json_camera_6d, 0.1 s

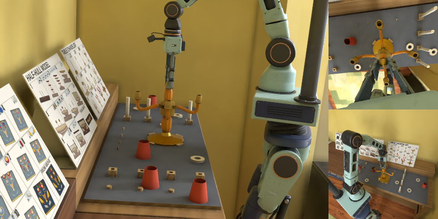R 20 -107 1833, -6 96 26, -15 -26 95, 28. Base. Camera 1418, 6 -96 -26
{"arm": {"position": [0.020, -0.107, 1.833], "rotation": [-0.986, -0.019, -0.164, -0.153, -0.264, 0.952], "gripper": 0.028}, "base": [0.000, 0.000, 0.000]}

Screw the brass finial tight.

{"arm": {"position": [0.019, -0.107, 1.832], "rotation": [-0.986, -0.026, -0.166, -0.153, -0.270, 0.951], "gripper": 0.042}, "base": [0.000, 0.000, 0.000]}
